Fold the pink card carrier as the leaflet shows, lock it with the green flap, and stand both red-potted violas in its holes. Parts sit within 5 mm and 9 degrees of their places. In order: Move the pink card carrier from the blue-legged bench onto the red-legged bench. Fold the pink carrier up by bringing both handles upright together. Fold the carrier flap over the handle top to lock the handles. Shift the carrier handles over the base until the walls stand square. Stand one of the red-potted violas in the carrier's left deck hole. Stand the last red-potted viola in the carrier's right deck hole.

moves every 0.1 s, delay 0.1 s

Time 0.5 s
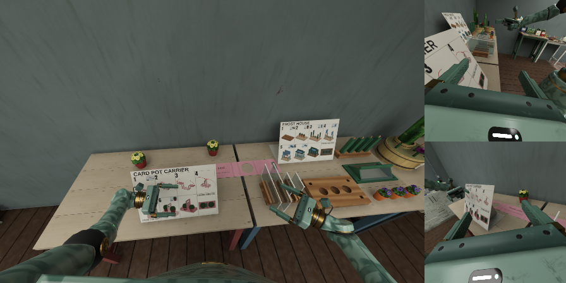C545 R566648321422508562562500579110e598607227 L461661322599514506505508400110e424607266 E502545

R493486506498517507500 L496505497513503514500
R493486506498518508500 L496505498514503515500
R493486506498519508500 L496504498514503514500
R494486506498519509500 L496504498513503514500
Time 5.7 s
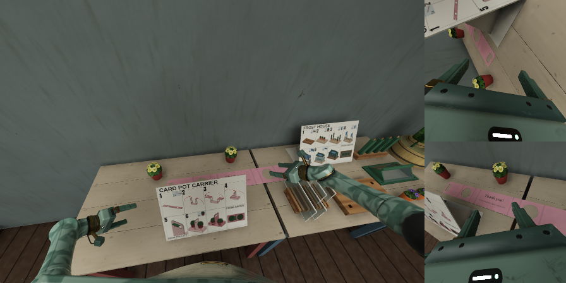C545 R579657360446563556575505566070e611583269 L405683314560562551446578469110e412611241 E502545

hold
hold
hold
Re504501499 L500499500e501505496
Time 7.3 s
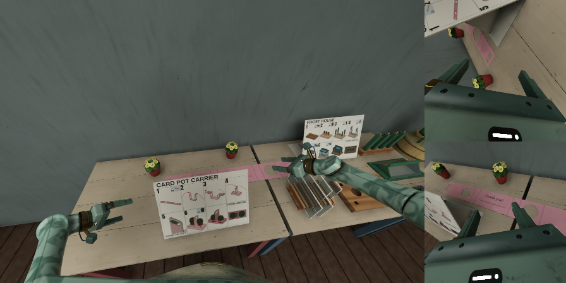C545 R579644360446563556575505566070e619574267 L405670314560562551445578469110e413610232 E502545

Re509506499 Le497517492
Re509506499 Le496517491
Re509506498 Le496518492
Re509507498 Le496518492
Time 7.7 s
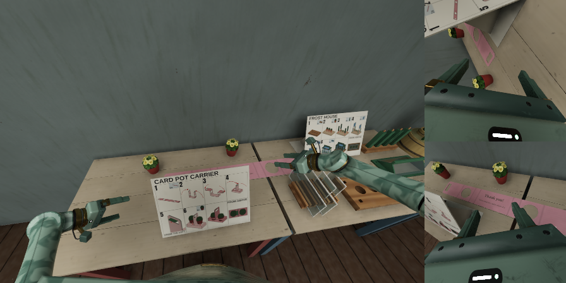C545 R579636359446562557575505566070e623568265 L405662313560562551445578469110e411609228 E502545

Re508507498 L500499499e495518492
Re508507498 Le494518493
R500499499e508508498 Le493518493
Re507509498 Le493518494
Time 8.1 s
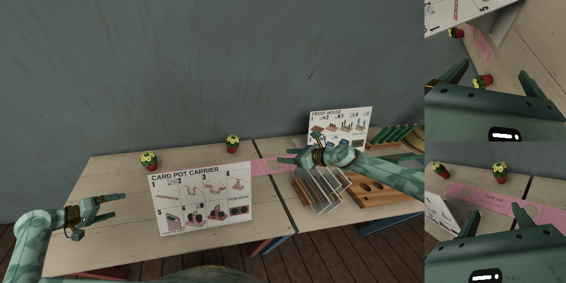C545 R579627358446562557575505566070e626562264 L405653312560562550445578469110e409608224 E502545

Re507509498 Le493517494
Re506509498 Le492517495
Re506510498 Le492517495
Re506511498 Le491516495
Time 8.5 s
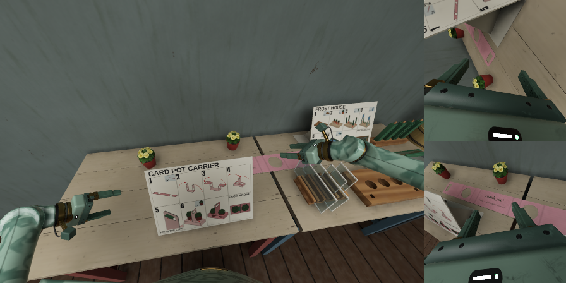C545 R579618357446562557575505566070e629557262 L405644311560562551445578468110e406606220 E502545

Re505511498 Le491516496
Re505511498 Le491515496
Re505512498 Le491515497
Re504512498 Le491515497
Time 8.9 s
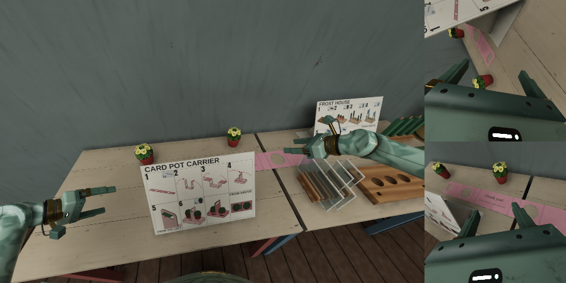C545 R579608355446562557575505566070e631552259 L405635309560562551445578469110e403604216 E502545

R500500499e504513498 L501499500e491514497
Re504512498 Le491513498
Re504512499 Le491513498
Re503513499 Le490513498
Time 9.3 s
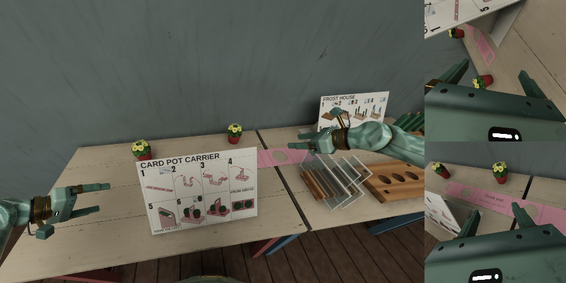C545 R578600353446562557575505566070e633548256 L405626307560562550445578469110e399601213 E502545

Re503515499 Le490513498
Re503515499 L500500500e490513499
Re503515499 Le491513499
Re503515500 Le491512499
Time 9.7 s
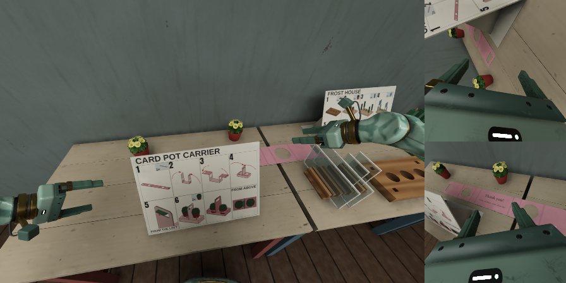C545 R578590351446562557575505566070e634545253 L405617305560562551445578468110e394597210 E502545

Re502515500 Le491511500
R500500500e502515500 L500500499e491511500
Re502515501 Le491511500
Re502516501 Le491511501
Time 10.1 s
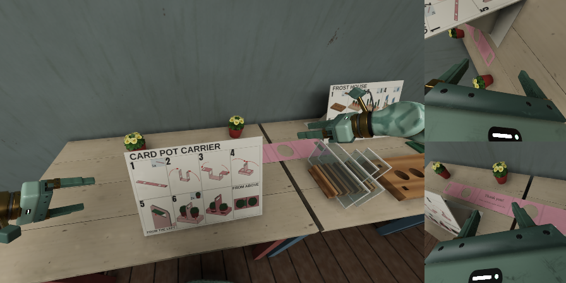C545 R578582348446562557575505566070e635542250 L405608302560562550445578468110e391593207 E502545

Re502516501 L501500500e491510501
R500500499e502516501 Le491510501
Re502516502 Le492511502
Re502516503 Le492511503
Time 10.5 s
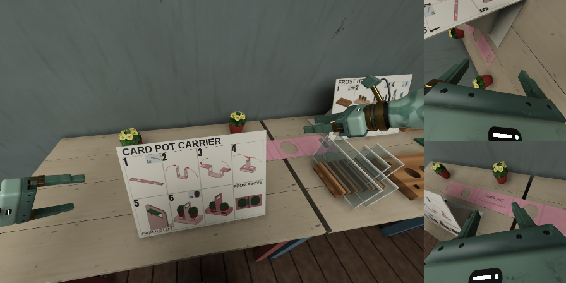C545 R578573344446562557575505566070e636540247 L405599298560562551446578468110e387588204 E502545

R500500500e501515503 Le493509502
R500501500e501513503 Le495507502
Re501511503 L500500500e496506502
Re501510503 Le496506502
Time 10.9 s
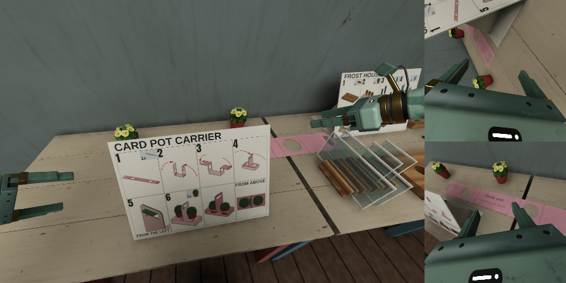C545 R578565341446562557575505566070e637539244 L405592295560562551445578469110e384585202 E502545

Re501509503 L500501500e496506501
Re500508503 Le497505501
Re500508502 Le497504501
hold
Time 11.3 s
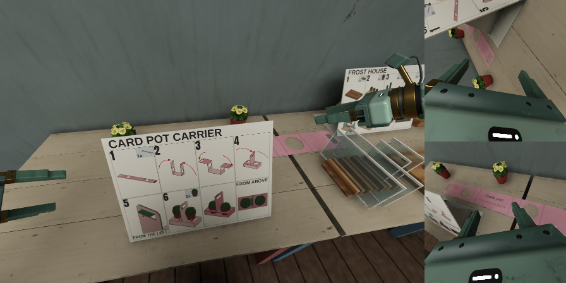C545 R578561339446562557575505566070e637538243 L405587293560562551446578469110e382582200 E502545

R500501500e500506502 Le498504501
Re500505502
R500502499499500499500 L500501500
hold
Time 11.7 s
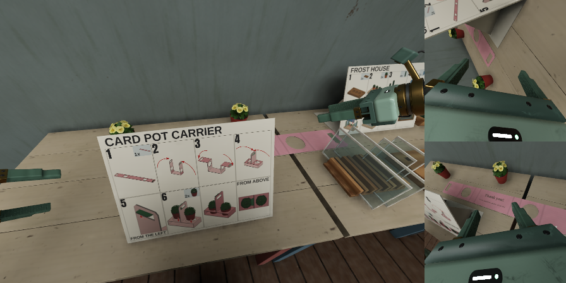C545 R578558338446562556575505566070e637538242 L405584292560562551446578469110e381581199 E502545

R500500499500500500500
hold
hold
R500500500
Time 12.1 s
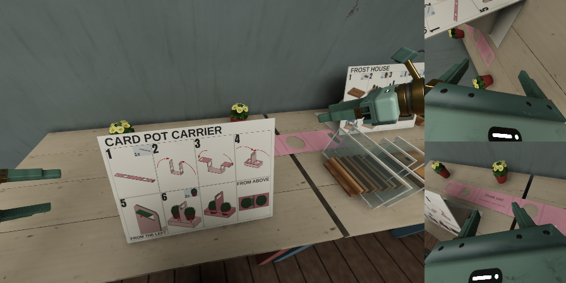C545 R578558338446563556575505566070e637538242 L405584292560562551446578469110e381581200 E502545

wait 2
E493490
E478469
E462447
E457439
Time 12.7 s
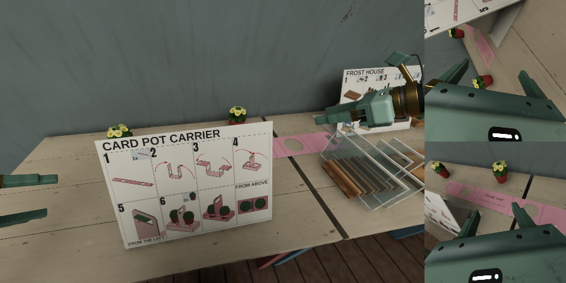C543 R575559340445563555573505568070e637539245 L403585289558562552446578467110e382582196 E500543

E467453
hold
hold
hold
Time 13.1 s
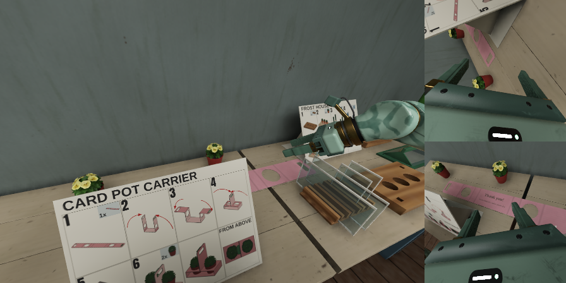C530 R558564347437563546562505578070e633543263 L395590272550562560452578460110e388586177 E492531

hold
hold
hold
R500507504500497497500
R501516509499494494500
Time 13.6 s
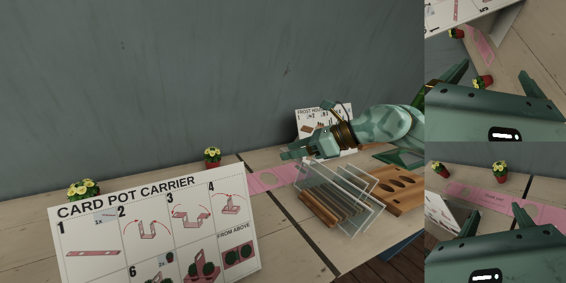C530 R557564348437563545561505579070e632544264 L395590271550562561452578459110e388587175 E491530

R503526516499490491500
R504533520499488488500
R504536522499486487500
R504536522499486487500
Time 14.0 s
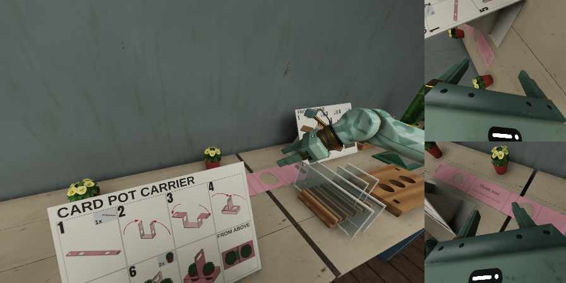C530 R558576355440572535549498587070e628546272 L395590271549562561452578459110e388587175 E491530

R505534521498486487500
R506532519498487486500
R507529517499487486500
R507527515500487486500
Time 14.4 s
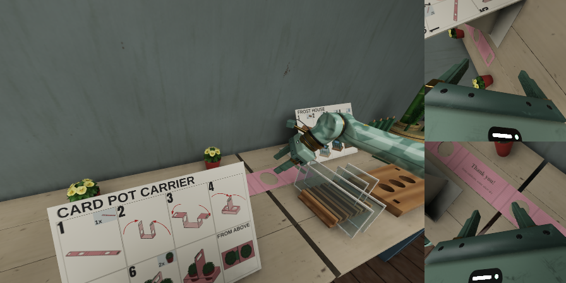C530 R560590363450584521529493595070e619548284 L395590271549562561452578459110e388587175 E491530

R507524513499486486500
R508521511499486486470
R508517509499487486500
R509514507499487486500
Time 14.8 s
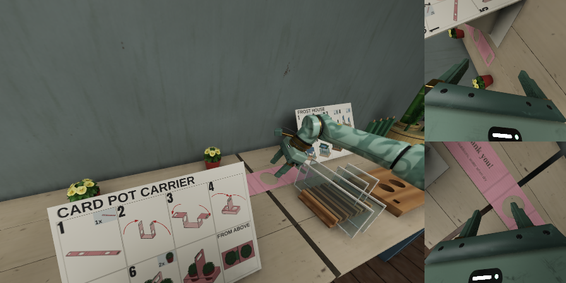C530 R563601369464592511507491599050e610548294 L395591271549562561452578459110e388587175 E491530

R510512505499486486500
R510511504499486486500
R510509503499487487500
R510509503499487487500
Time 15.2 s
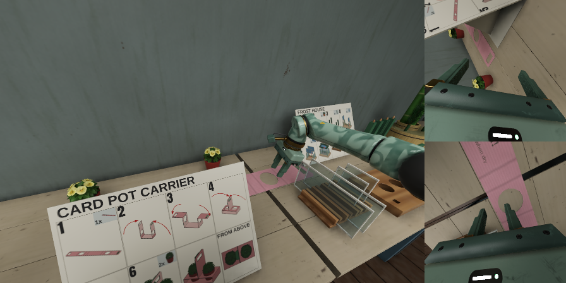C530 R567606371481598504486493599040e601546299 L395590271549562561452578459110e388587175 E491530

R509507503499488488500
R507506502499490490500
R506504501499493492500
R505503501499495495500
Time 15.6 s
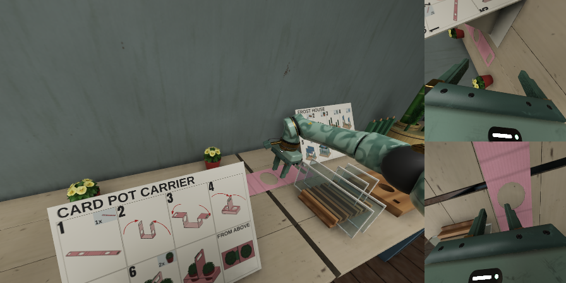C530 R571609372496600500469498595040e595544303 L395591271550562561452578459110e388587175 E491530

R502501501500497497500
hold
hold
hold
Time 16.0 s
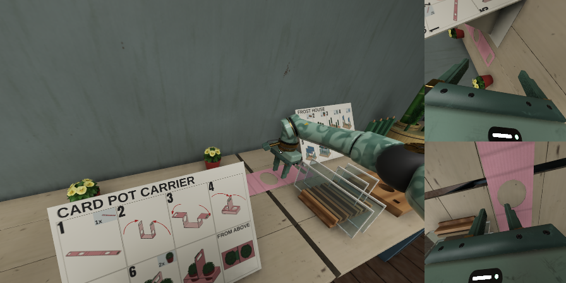C530 R571609372500600500466500594040e593544304 L395591271550562561452578459110e388587175 E491530

R500518499500500500497
R500536499500500500497
R501540499500499500500
R501532499
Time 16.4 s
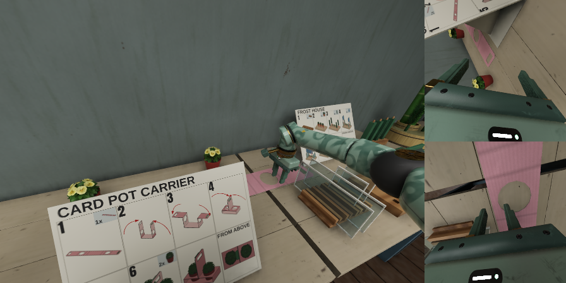C530 R572619372500600500466500594037e592548304 L395591271550562561452578459110e388587175 E491530

R500523499
R500517499
R500508500
R500503499
